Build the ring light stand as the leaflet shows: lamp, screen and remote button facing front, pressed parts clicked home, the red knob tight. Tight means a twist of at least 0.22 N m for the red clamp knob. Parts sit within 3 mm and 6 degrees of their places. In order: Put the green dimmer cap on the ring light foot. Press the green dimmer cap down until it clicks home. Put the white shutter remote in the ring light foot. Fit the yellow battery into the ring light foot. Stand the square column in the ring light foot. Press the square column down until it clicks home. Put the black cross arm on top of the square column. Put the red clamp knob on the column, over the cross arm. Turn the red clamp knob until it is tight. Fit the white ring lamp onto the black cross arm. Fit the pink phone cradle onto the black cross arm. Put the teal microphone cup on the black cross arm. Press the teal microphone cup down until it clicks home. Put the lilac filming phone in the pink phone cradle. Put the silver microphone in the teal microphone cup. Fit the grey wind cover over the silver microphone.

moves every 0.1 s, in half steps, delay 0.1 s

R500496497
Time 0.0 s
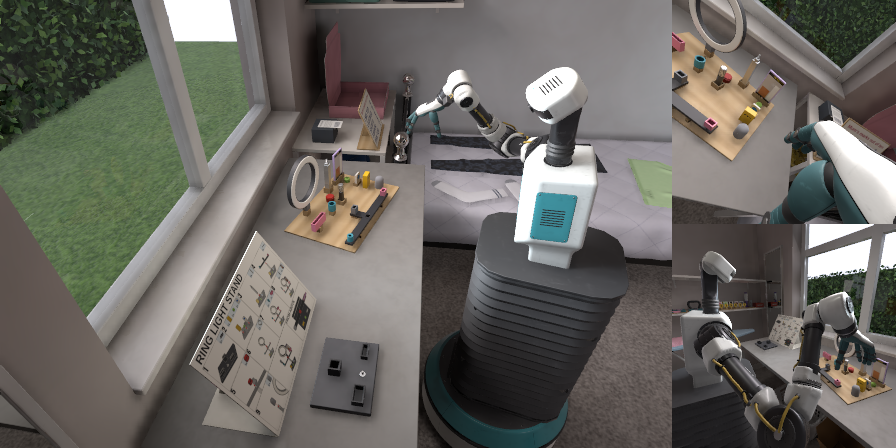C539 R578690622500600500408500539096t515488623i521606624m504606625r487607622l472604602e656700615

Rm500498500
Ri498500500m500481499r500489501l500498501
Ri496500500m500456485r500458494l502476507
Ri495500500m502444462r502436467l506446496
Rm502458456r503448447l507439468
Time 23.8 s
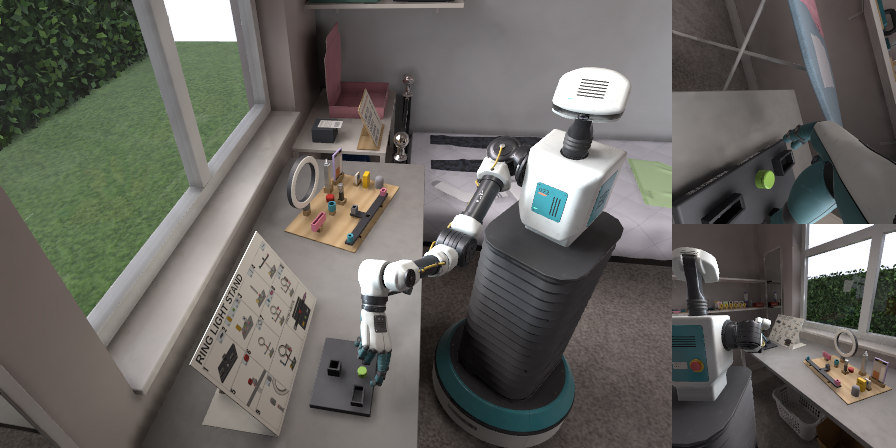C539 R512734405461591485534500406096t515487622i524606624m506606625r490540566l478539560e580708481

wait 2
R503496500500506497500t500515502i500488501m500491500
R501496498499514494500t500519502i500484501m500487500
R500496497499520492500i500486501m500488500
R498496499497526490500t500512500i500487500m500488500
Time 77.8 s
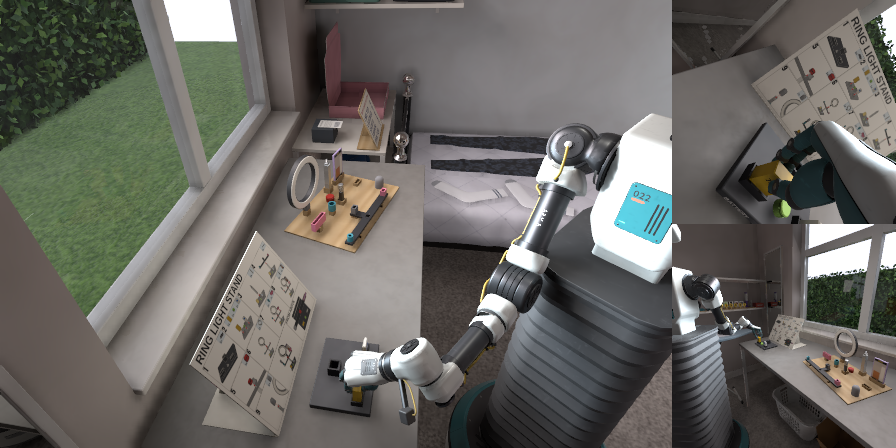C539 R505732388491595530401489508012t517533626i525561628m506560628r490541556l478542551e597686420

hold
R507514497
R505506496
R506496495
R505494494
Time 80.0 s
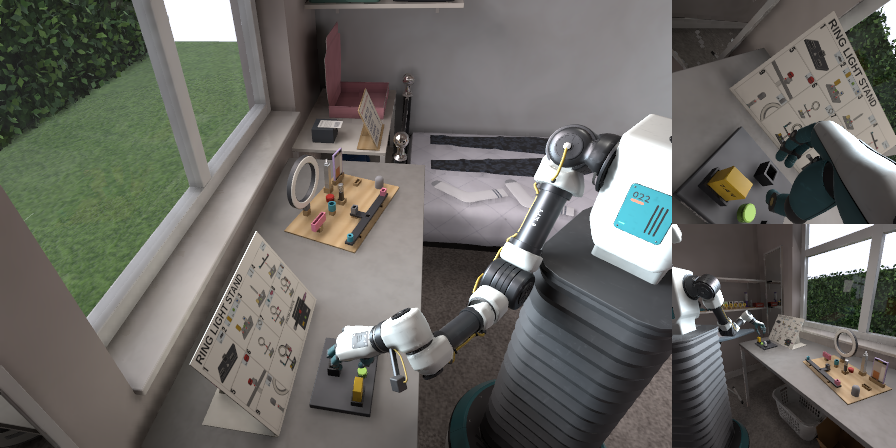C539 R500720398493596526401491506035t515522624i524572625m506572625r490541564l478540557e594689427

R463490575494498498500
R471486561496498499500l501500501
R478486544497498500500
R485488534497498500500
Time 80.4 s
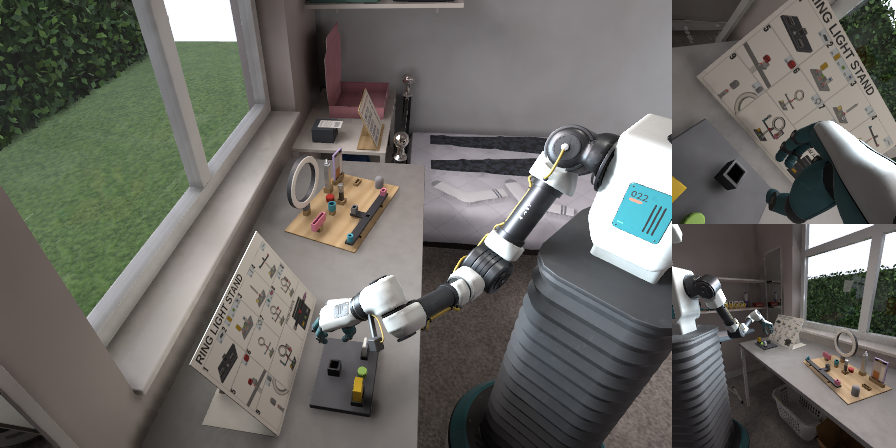C539 R491719414494598521400493504034t515522624i524571625m506572625r490541566l478540559e588690441

R494492518
Rl500499501
hold
R501496498
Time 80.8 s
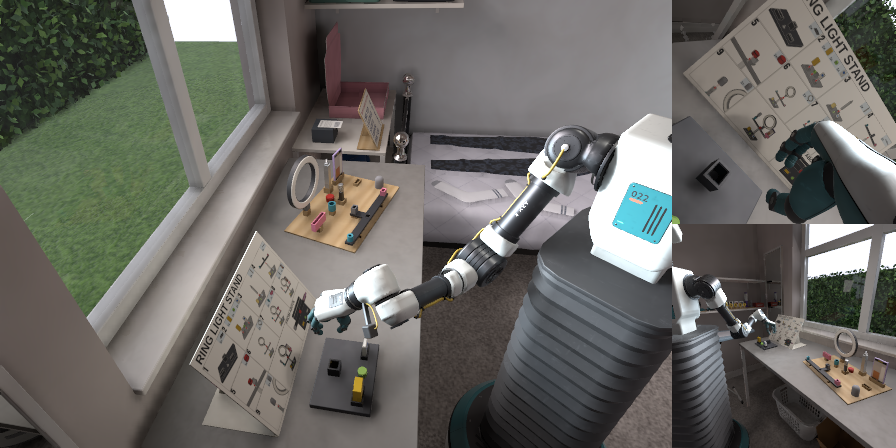C539 R489718419494598520400493503034t515522624i524571625m506572625r490541566l479539560e586690445

hold
hold
B501495493
B501485480
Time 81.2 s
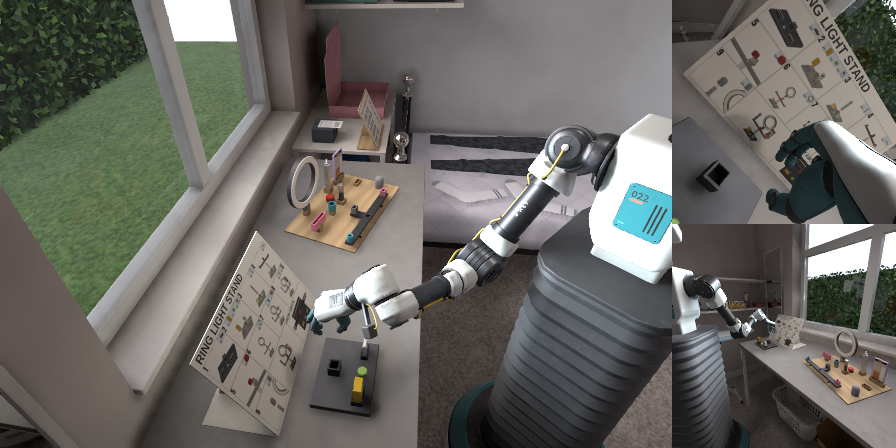C539 R489718419494598520400493503034t515522624i524571625m506572625r490541566l479539560e586690445

B501475465
B501466453
B502459443
R501498506 B502453436
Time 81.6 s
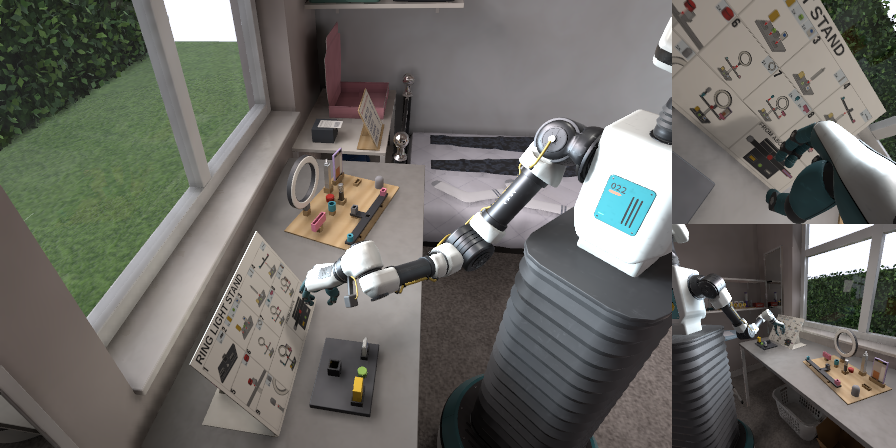C539 R481718447496598521401493515034t515522624i524571625m506572625r490541566l479539560e581690459

B502449430
B501449429
B501451431
B501453435
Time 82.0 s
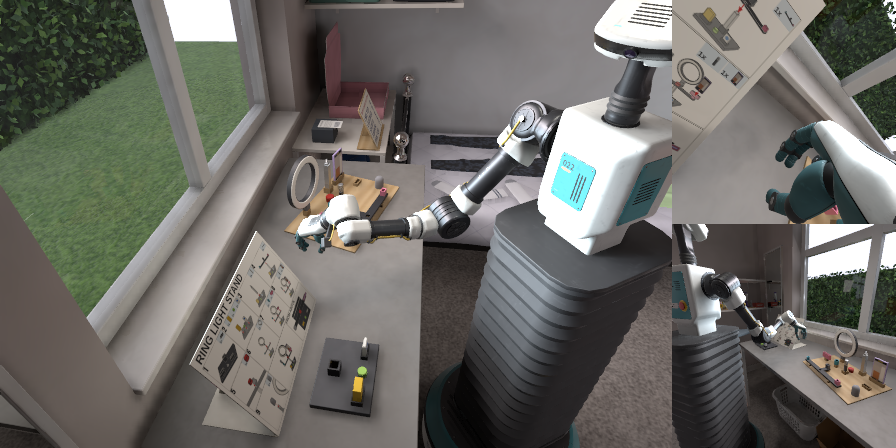C539 R475718502501598521407494535034t515522624i524571625m506572625r490541566l479539560e576690491

B501460444
B501467453
B501475465
B501485480
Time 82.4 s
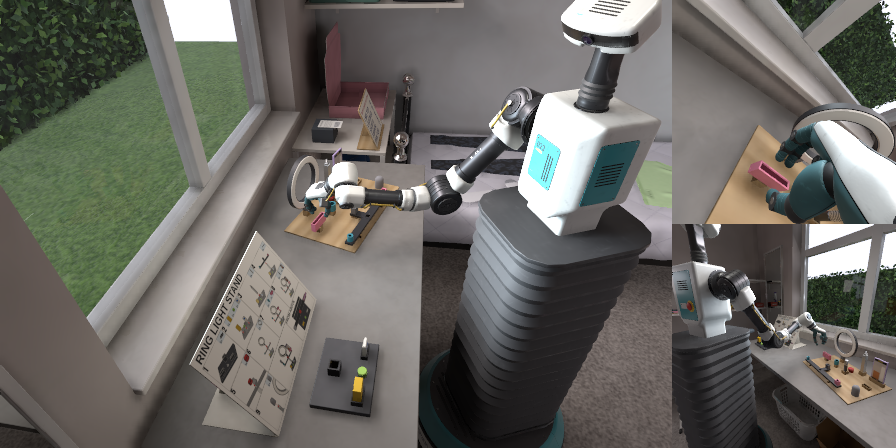C539 R480718544504598520414493550034t515522624i524571625m506572625r490541566l479539560e577690519

hold
hold
R507488515500500500500 B500500500
R512482541497498500500
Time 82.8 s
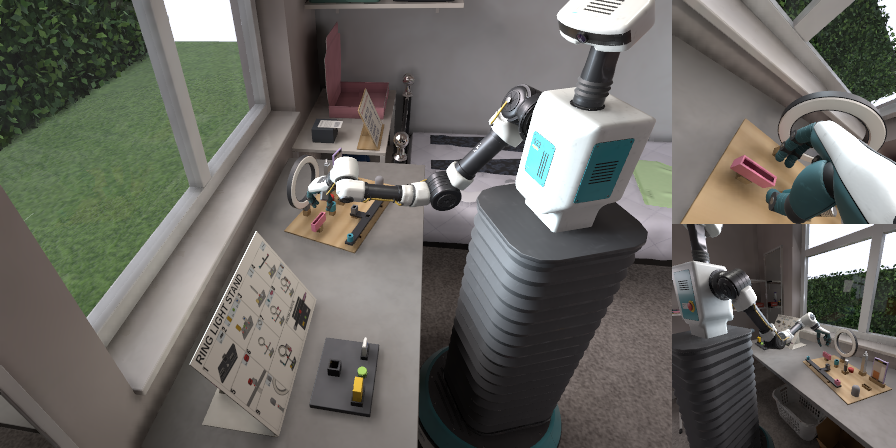C539 R481717549504598520415493552034t515522624i524571625m506572625r490541566l479539560e578690524

R518482570493498500500
R524482584492498501500
R530480591492496501500
R534478593492496501500
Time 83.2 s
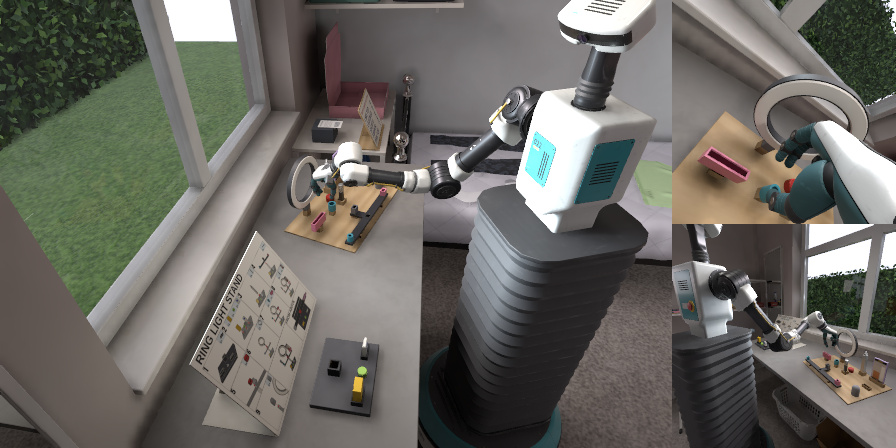C539 R485714567504599515414496550034t515522624i524571625m506572625r490541566l479539560e583688544

R533474598492496501500
R529472597492496501500
R517472599492498501500
R505470600492498501500
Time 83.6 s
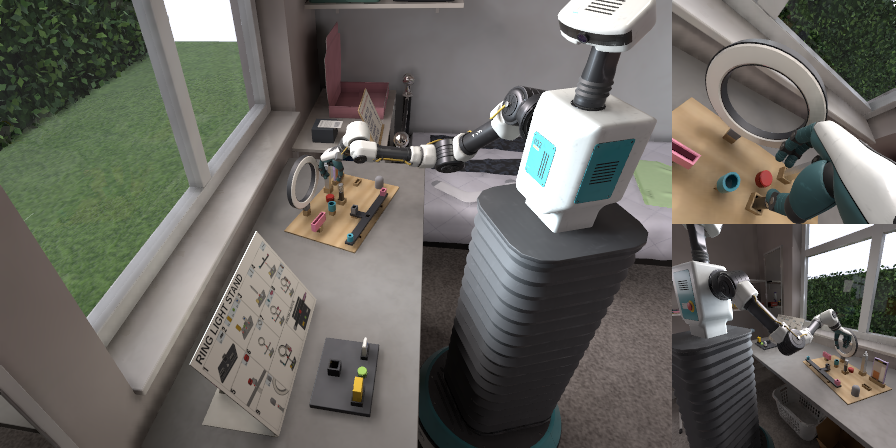C539 R491709589502600509412498548034t515522624i524571625m506572625r490541566l479539560e590678567

R491472597492498501500
R480472592492498501500
R476478574493498503500
R478482561495498504500
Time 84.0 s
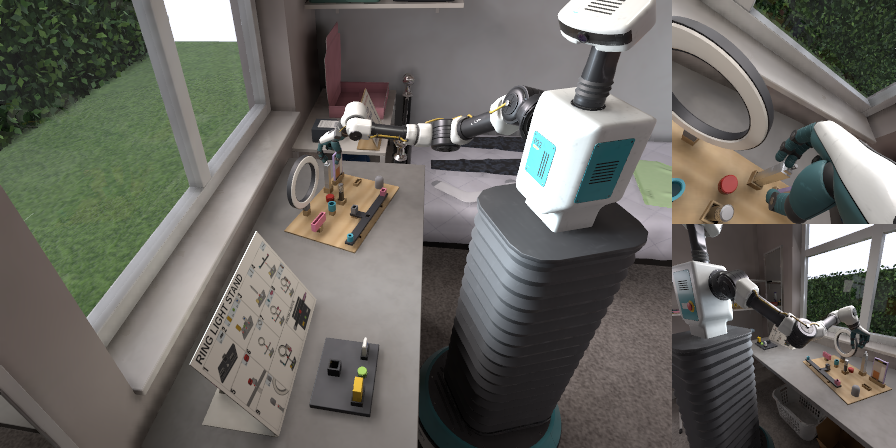C539 R488704607502600503412500547034t515522624i524571625m506572625r490541566l479539560e588669574

R484490543
R489490532499500502500
R496494516
hold
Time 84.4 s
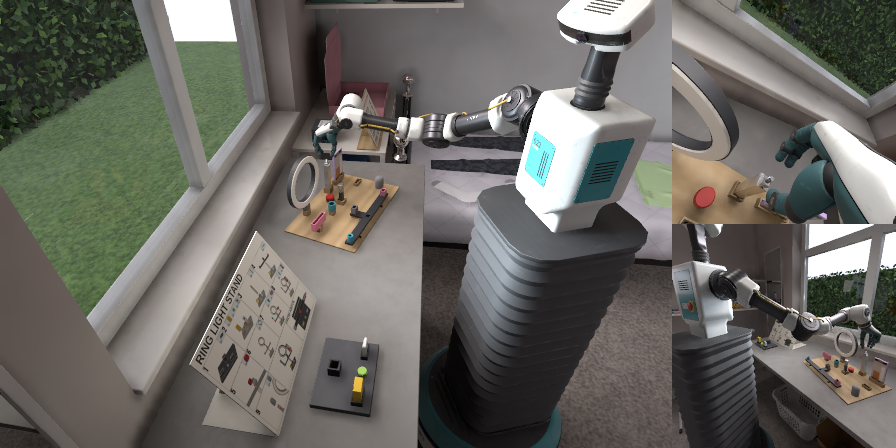C539 R484703616500600500411500546034t515522624i524571625m506572625r490541566l479539560e580664573

hold
hold
R501508496500498500500
R501524496
R501536496
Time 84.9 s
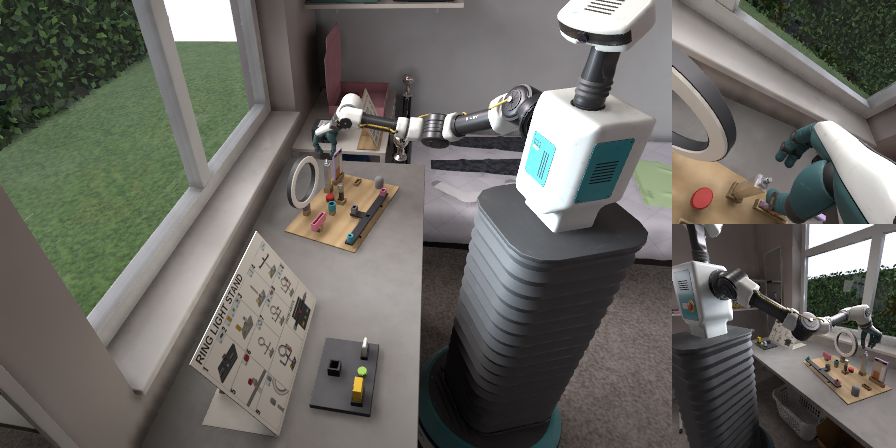C539 R484704616500600500411500546034t515522624i524571625m506572625r490541566l479539560e579664572

R501542498
R502542497
R502536497
R504528498502500501500
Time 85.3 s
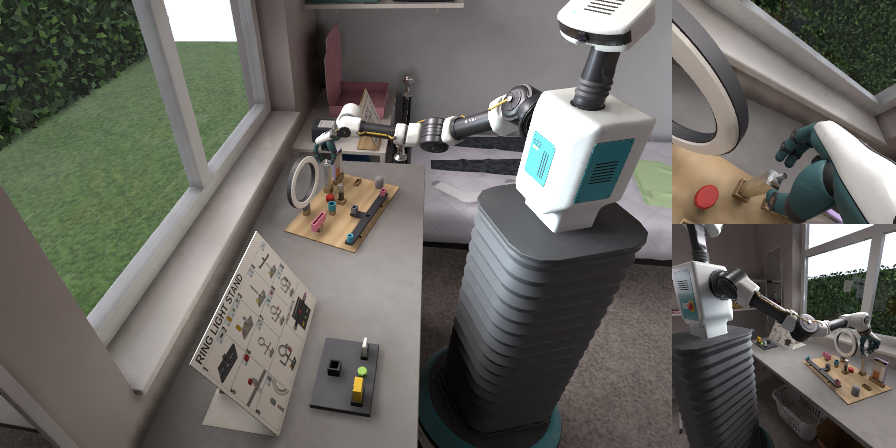C539 R484713616500600500411500545034t515522624i524571625m506572625r490541566l479539560e578666569

R502518497
R504508498
hold
hold
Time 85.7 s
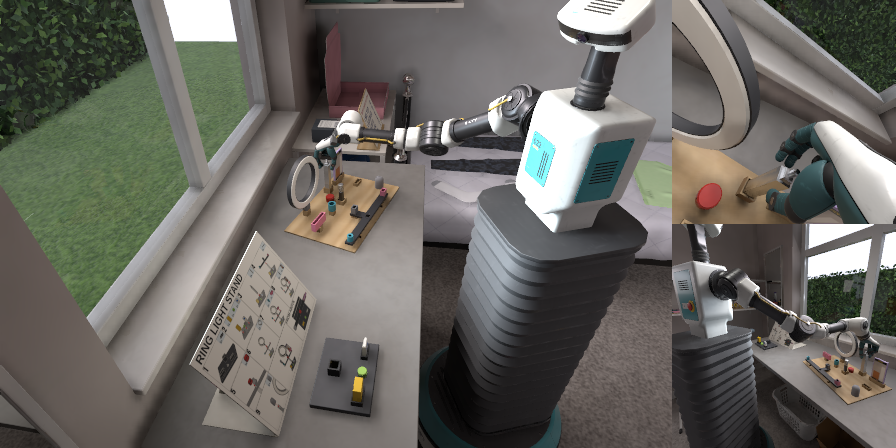C539 R484718616500600500411500545034t515522624i524571625m506572625r490541566l479539560e577667568

hold
hold
hold
R504494498
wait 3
Rt501514500i498491501m498489501
Rt501517500m497490502
Ri498491500m498489500
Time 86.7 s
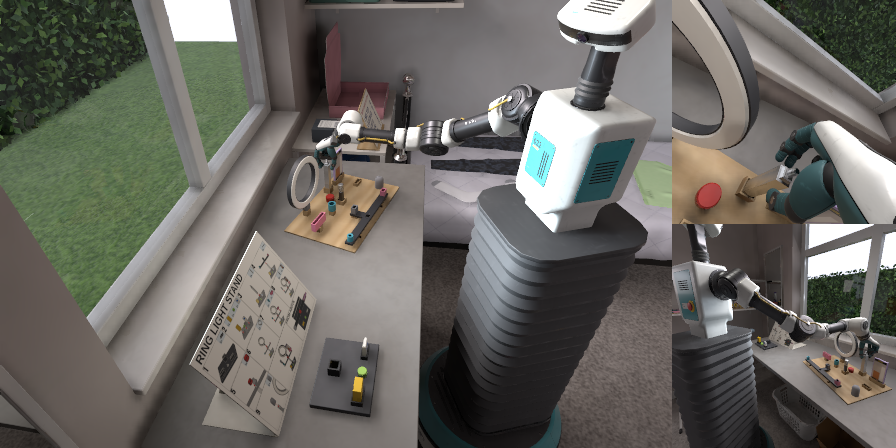C539 R484718616500600500411500545030t516525624i523570625m506570626r490541566l479539560e578667568

Rt501509500i499490500m500487498
Rt501514498m500485497
Rt501521494i499490499m500485496
Rt501528490i499487497m501485494
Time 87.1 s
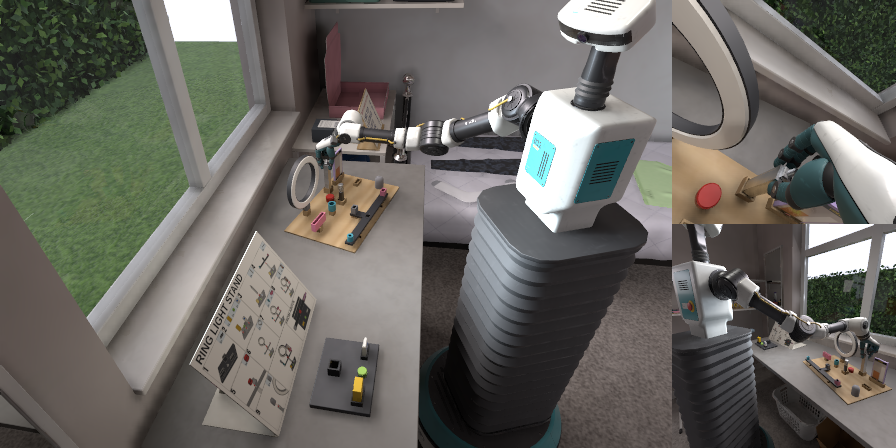C539 R484718616500600501411500545015t516531627i522562627m504560628r490541566l479539560e578667568

Rt500529490i499486496
Rt499530489m502486494
Rt498532488i499486496
hold
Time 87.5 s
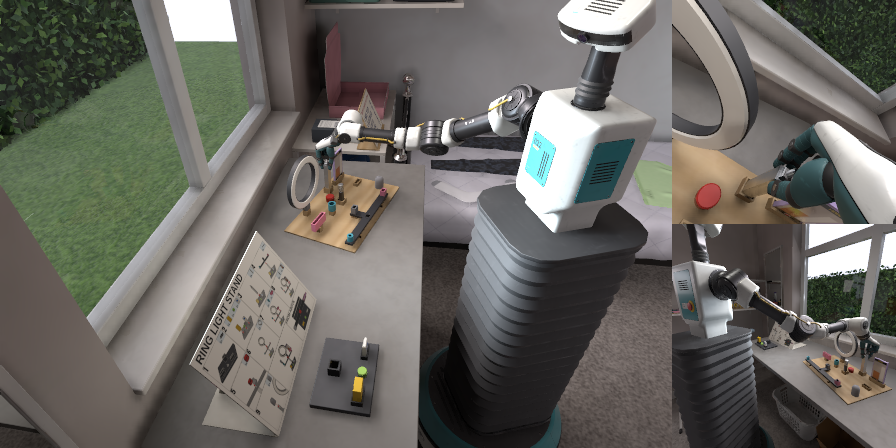C539 R484718616500600501411499545014t516532627i521562628m503560629r490541566l479539560e578667568

hold
R504486498
R504472498
R502462497
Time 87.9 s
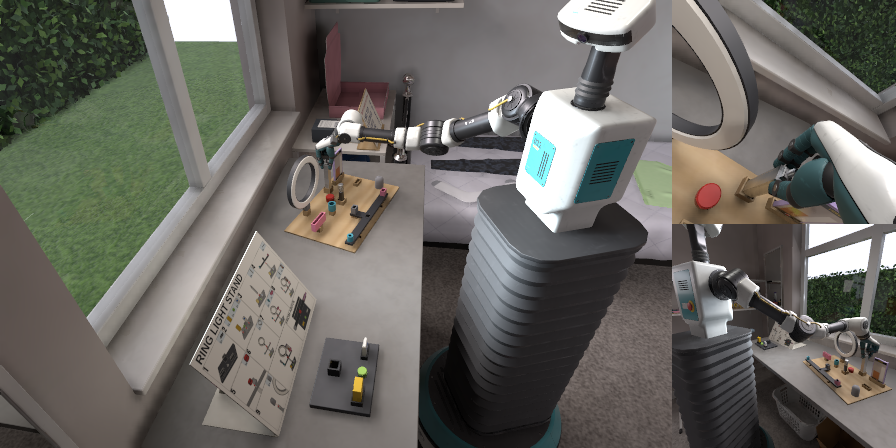C539 R484717616500600500411500545014t515532626i521562628m503561629r490541566l479539560e578667568

R504460495
R505456494
R504450488
R502442470497498500500
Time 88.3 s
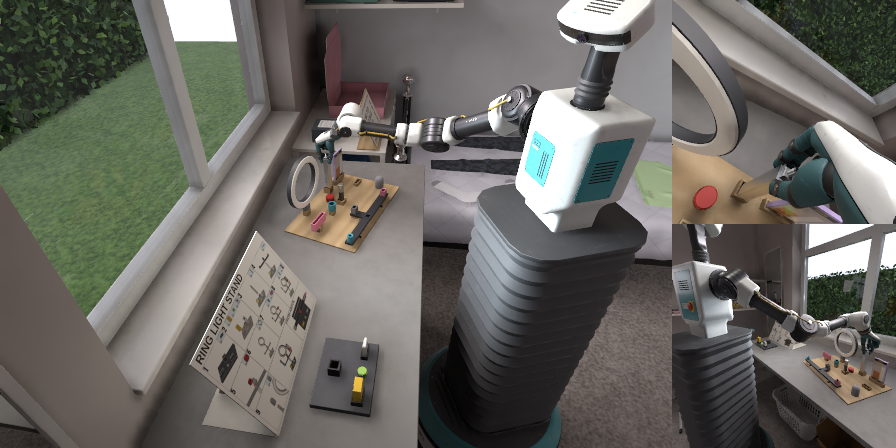C539 R484709616500600501411500545014t515533626i521562628m503561629r490541566l479539560e580665572

R504436446
R511440424500498500500
R513452406500496500500
R516470393
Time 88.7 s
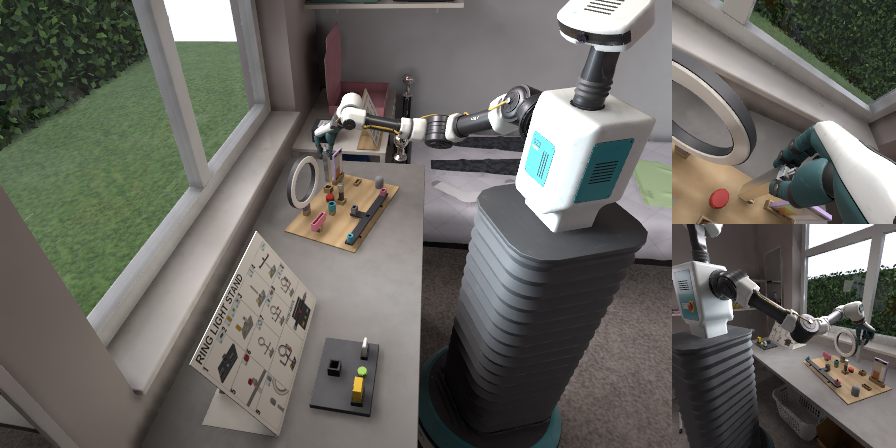C539 R484698606500600500410500544014t514533626i521562628m503561629r490541566l479539560e584666574

R512488391498496499500
R501498390498496499500
R489496389498496499500
R478494390
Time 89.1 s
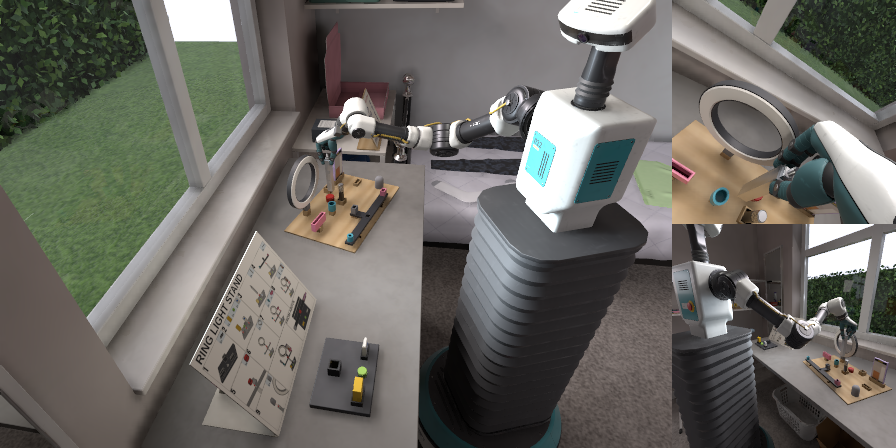C539 R486695583500600500409500542014t514533626i521562628m503561629r490541566l479539560e585673569

R471496390500496500500
R467502392500496500500
R464508395500496500500
R465516401
